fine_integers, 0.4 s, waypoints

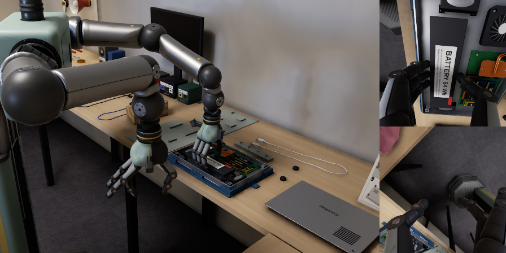R 354 -381 960, 0 -1 -100, -100 0 0, 59, tips 0 -39 145, 23 102 129, 0 38 146, -23 103 129. L 594 -27 831, -1 -1 -100, 85 53 -2, 51, tips 0 36 145, 23 -33 147, 0 -33 147, -23 -33 147. Base. Camera 294 -1225 1532, 17 89 -42, 98 -17 2
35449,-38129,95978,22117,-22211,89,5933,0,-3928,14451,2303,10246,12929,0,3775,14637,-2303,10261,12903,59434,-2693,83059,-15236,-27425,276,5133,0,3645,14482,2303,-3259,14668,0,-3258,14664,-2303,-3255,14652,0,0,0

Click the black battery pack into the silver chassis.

35472,-38147,95960,21988,-22373,58,6062,0,-3964,14452,2303,10235,12946,0,3809,14641,-2303,10225,12949,59425,-2717,82316,-15362,-27335,362,3648,0,2377,14275,2303,-2576,14566,0,-2585,14562,-2303,-2582,14551,85,-23,2
